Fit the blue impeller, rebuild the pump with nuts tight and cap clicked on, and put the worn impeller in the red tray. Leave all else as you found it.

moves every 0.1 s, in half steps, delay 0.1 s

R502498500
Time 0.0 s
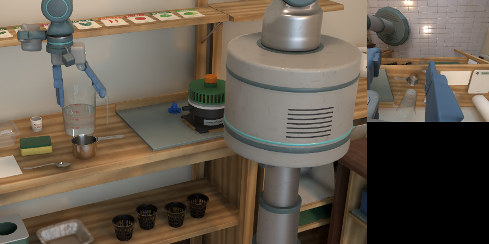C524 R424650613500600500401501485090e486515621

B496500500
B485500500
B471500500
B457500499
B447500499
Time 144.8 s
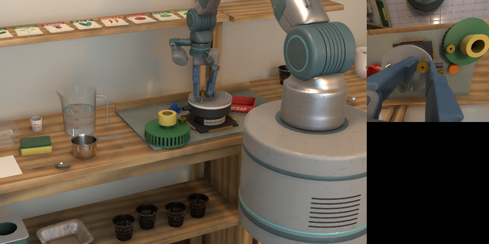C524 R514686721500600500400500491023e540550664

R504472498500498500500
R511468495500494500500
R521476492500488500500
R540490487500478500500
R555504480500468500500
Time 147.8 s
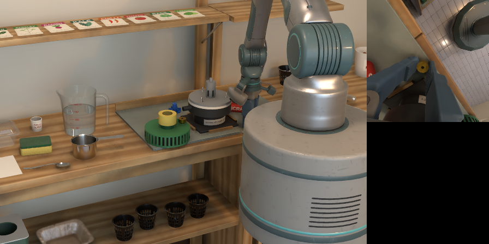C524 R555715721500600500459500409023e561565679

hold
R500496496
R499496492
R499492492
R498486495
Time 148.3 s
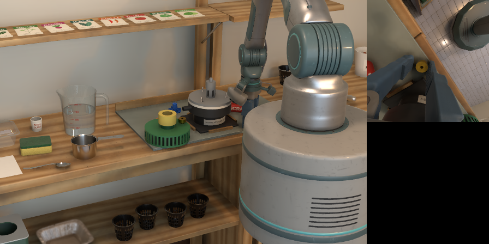C524 R555715720500600500459500409033e561564678

R499470498
R499454498
R498446496500502500500
R494450496500506500500
R486452493500512500514
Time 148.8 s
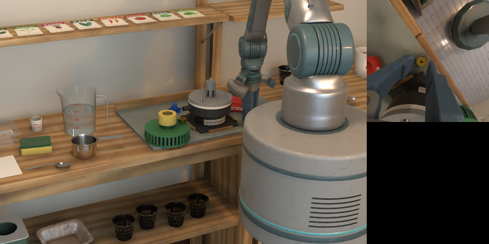C524 R555706720500600501458501409033e561558675

R476446491500520500500
R466436490500526500500
R464430488498532501500
R459428491498534501500
R455428495498534501500
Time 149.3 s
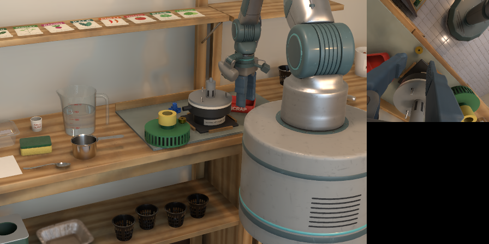C524 R548692718500600501441501419047e558546668

R447436505500532500500
R441448519500532500500
R436460530499530501500
R435468537499526502500
R438474536500524500500
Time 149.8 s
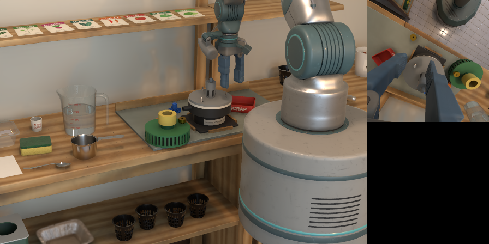C524 R533677721500600500420501440047e552540661

R443476534500522500500
R454480528502518501500
R469486519501512503500
R485492510
R496494503500502500500
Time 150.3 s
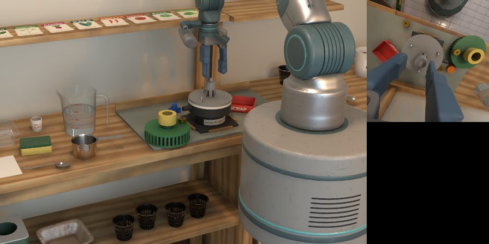C524 R520672730501600500410501456047e546545662

hold
hold
hold
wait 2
R505498498
hold
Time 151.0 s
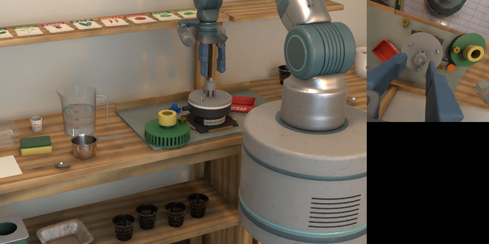C524 R519671730501600500410501456047e545545663

hold
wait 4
R501506498
R501518498
R499538497499500502500
R499550497
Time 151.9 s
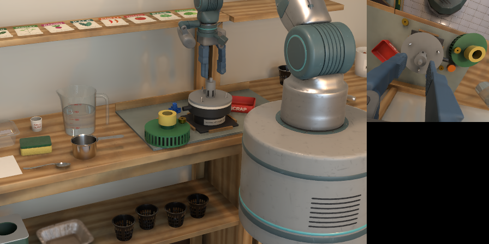C524 R519673730501600500410501456047e545546663

R498544499
R499528497502500501500
R501514498
R502510496
R503508499
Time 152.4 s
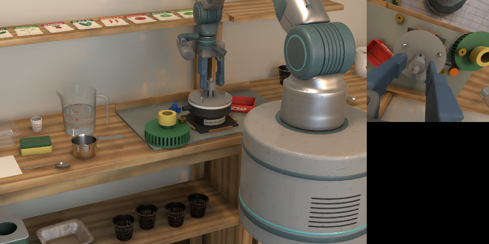C524 R519683730500600500410500456047e544552667

R503506499
R506502501
R509498500
R509496500
R506496501
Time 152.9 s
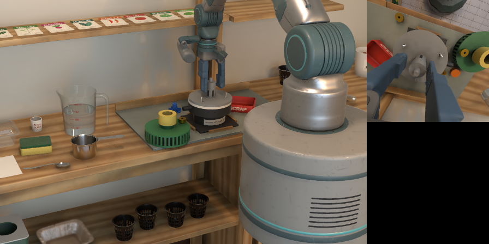C524 R519685731500600500410500456047e544553668

hold
R503498499
R503498499500500500473
hold
hold
hold
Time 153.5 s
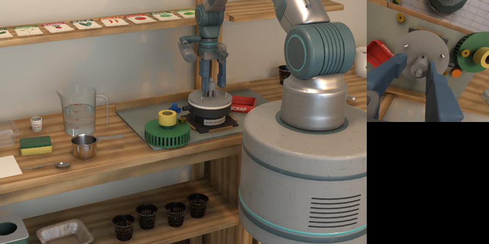C524 R520685731500600500410500456047e544553668

hold
hold
hold
hold
R502486496
R502472496
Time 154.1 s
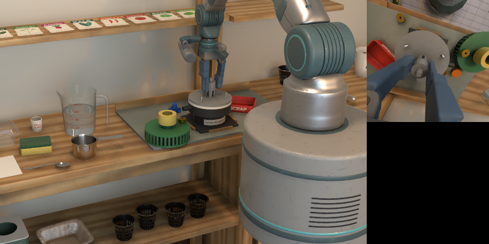C524 R520685731500600500410500456031e544553668

R501448498
R503430499
R513440500
R530464503
R556490509
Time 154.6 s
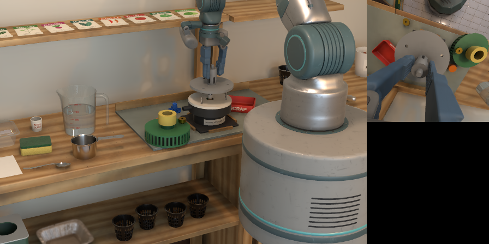C524 R522673731500600500410500456031e546546664

R580502514
R599510517
R608510517
R609512517
R609512517
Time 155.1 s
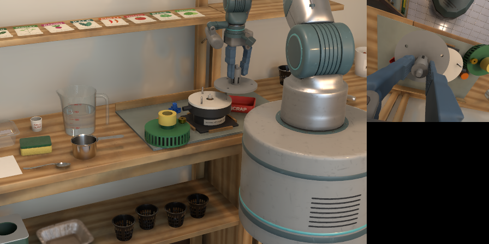C524 R544675735499600500410499456031e558545667

R607512518
R605512517
R599518517
R589528514
R565544509
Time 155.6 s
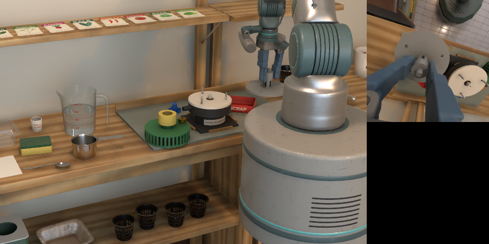C524 R571680740499600500410499456031e573548671

R539558506
R517564502
R503564499
R499562497
R497560496
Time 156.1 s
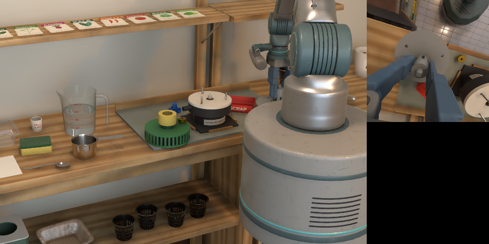C524 R579696742499600499410499456031e578559677

R499546497
R499530497
R499516497
R499508497
hold
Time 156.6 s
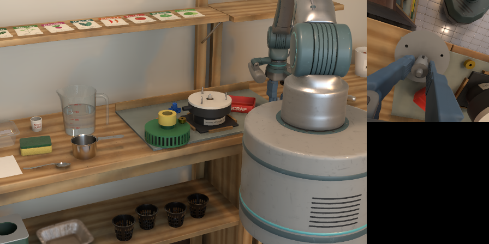C524 R579706742499600500410499456031e578568681

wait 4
R496498498
R495498497
hold
hold
hold
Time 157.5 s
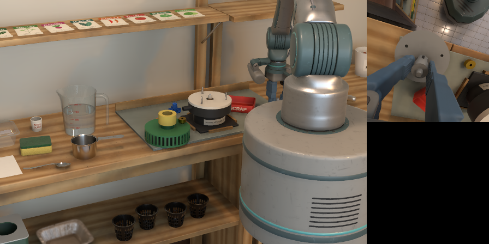C524 R579706742500600500410500456031e578568681

R499496497
hold
hold
hold
R499498497500500500516
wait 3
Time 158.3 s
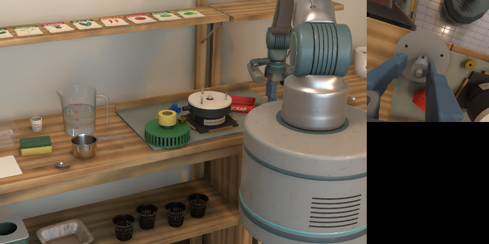C524 R578707741500600500410500456047e577568681

hold
R495496496
R490496493
R490488493
R494478495
R498454499
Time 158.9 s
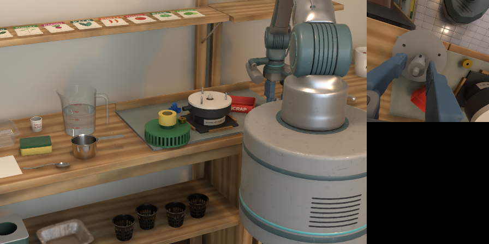C524 R577705741500600500410500456047e577567681

R501434498500500500484
R495438496504492500500
R489458490507482499500
R477482484515464497500
R466496478525446493500
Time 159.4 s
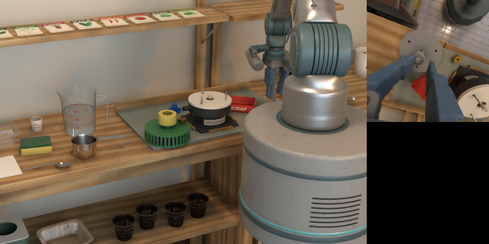C524 R576693740500600504414502448031e576557676

R456502469531434490500
R452502466535426489500
R450502465536422487500
R451502466536424486500
R446502465538426487500
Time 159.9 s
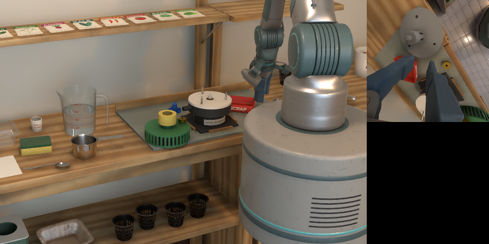C524 R564694732497594533464529412031e569548670

R444502465539428486500
R445502464539430485500
R447502464541434484500
R448500464544438484500
R446500465546440486500
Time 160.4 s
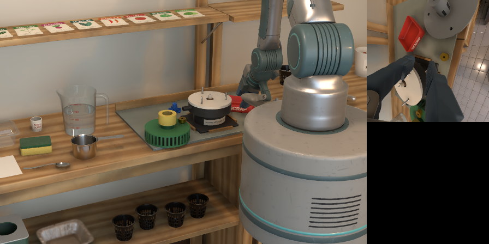C524 R550695723481579558525561425031e564549671

R446500464548444485500
R448500464550448485500
R450500465550454486500
R455500467547462489500
R466500475536472492500
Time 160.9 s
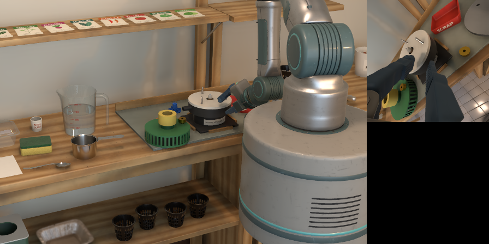C524 R536696714459555573560576476031e560564678

R477500484524482496500
R490498491514492499500
hold
hold
hold
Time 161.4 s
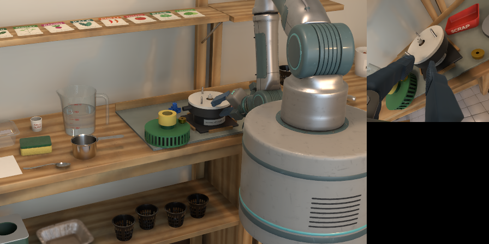C524 R532696711453544576565576496031e558575682

R500498500
hold
R501498502
hold
hold
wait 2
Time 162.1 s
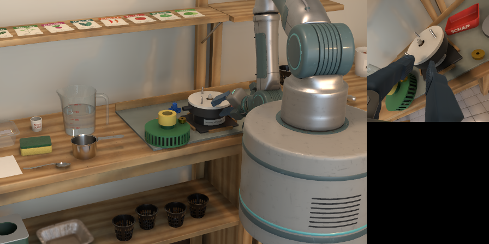C524 R532696712453544576564576496031e558575682

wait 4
R503498497
hold
hold
R499496498
hold
hold
R496498501
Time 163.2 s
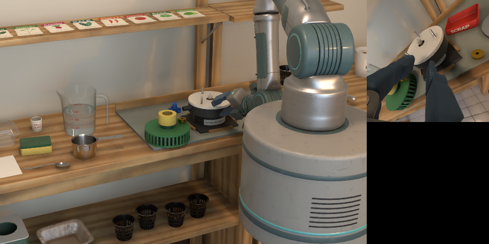C524 R532696712453544576564576496031e558575682

R493498505
R491498505500498500500
R493498505
R496498506
R498498505
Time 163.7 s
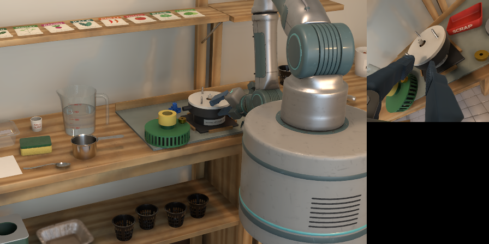C524 R530696713452545576564576496031e557574681

R498498505
R497498503
R497498503
R498498505
R501498497
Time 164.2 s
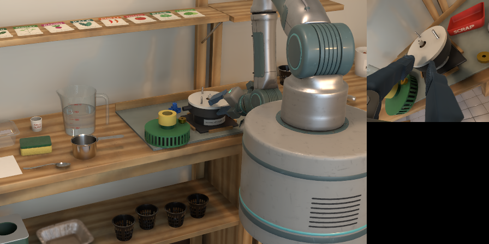C524 R529696715452545576564576496031e557574681

hold
hold
hold
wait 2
R500496500
R498496505
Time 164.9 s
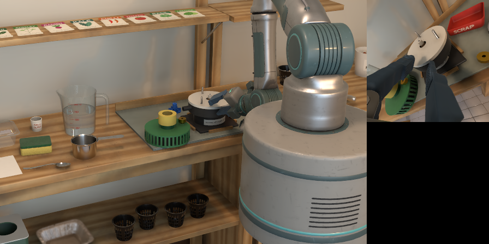C524 R529696715452545576564576496031e557574681

R494496508
R494494508
R494490508
R496488508
R496486508
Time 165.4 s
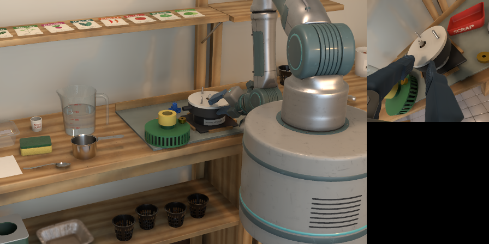C524 R529696715452545575565576495031e557573681

R496484506
R496484506
R496484506
R496486506
R496486506
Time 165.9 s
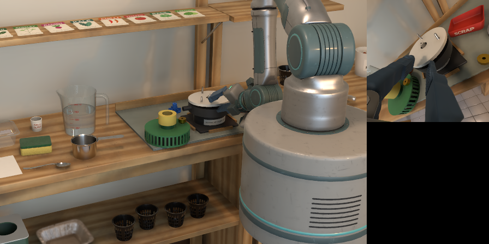C524 R529693715452545575565576495031e557571680

R496486506
hold
hold
hold
R496494508503516501500
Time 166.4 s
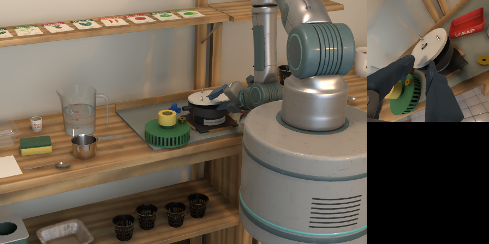C524 R529691715452545575565576495031e557569679

R494496508503530501500
R492496507502538499500
R490496507502538499500
R491496508503538501500
R491496508501536502500
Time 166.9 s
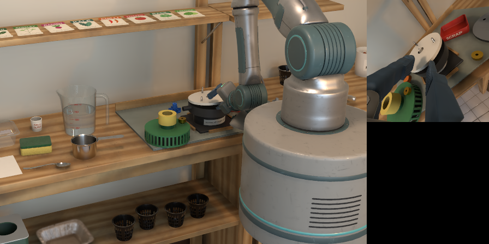C524 R529691716473545585562576479031e540569674

R493496508501536502500
R494496508501536501500
R494496506501536501500
R495494506502536501500
R495494506502536501500
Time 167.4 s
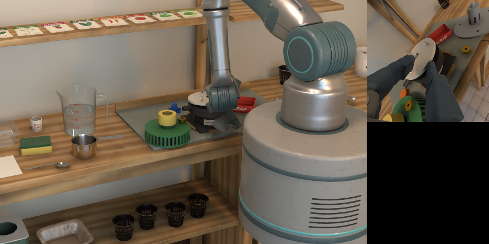C524 R529691716504545589551576460031e522568664

R496496507505534503500
R499496506511516513500
R499494506516496523500
R501494507519486527500
R501494507522486529500
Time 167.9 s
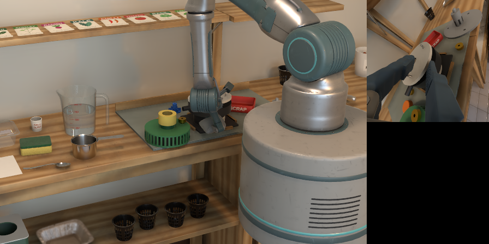C524 R529691716518542589537581454031e515570659

R501496507522488528500
R501494507522490528500
R501494507522490529500
R502494505521492529500
R502496505521492529500
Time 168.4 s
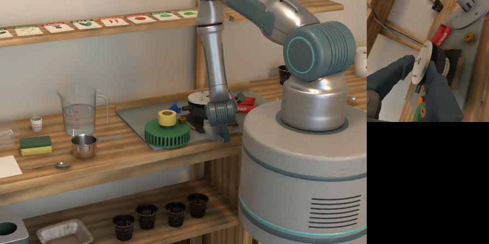C524 R529691717500527596518595473031e519580666

R502496501519494528500
R501496503513496518500
R496496507
R492496514
R490496517
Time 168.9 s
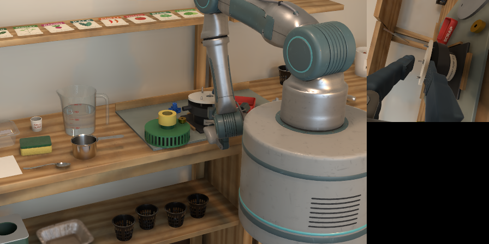C524 R528691718492515599501599485031e522589670

R491496516
R496496511
hold
R501496503
hold
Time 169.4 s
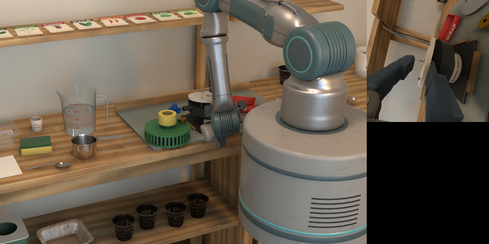C524 R526691722492515599501599486031e522588670

R500496500502500501469
hold
hold
hold
hold
hold
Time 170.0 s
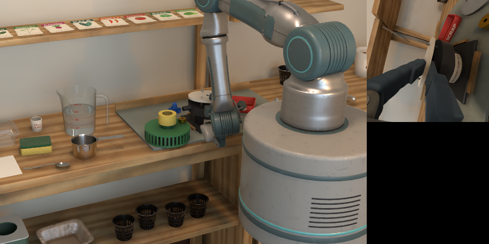C524 R526691722492514599501599486007e522589670

hold
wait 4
R499494502504500500500
R498492503510500499500
R498492503513500501500
R498492503515500502500
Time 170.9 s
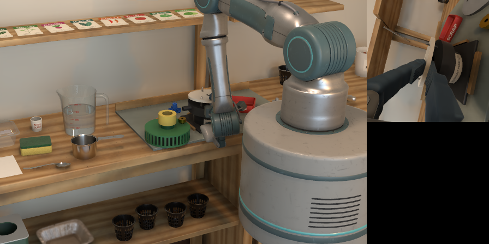C524 R526690722492512599501599488007e522590670

R498490503515500502500
R499490502513500501500
R499484502
R499476502
R499458502
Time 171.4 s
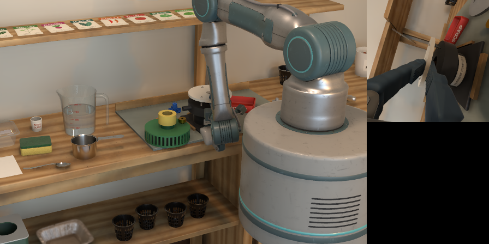C524 R526689722492502600501600498007e521595671

R497448501
R495456492
R493472477
R484486460
R475498444
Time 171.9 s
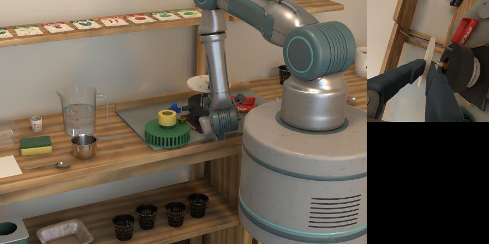C524 R524680721492502600500600498007e520586668

R466504431
R463506425
R456508425
R445512428
R430518438
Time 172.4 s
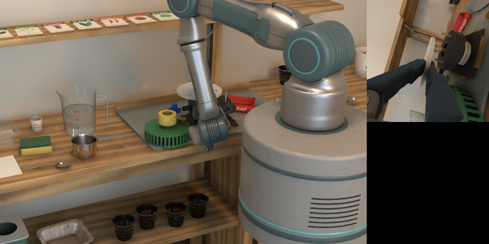C524 R515681704492501600501600499007e503589654

R419524448
R418526459
R424524467
R446516478
R467508485
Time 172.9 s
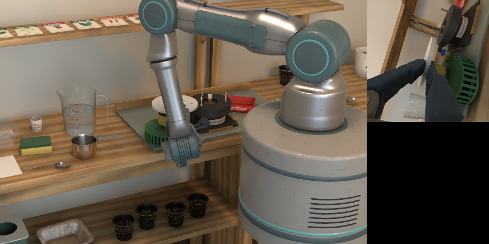C524 R494688691493501600501600499007e487594632

R485502494
hold
hold
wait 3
R504496500
hold
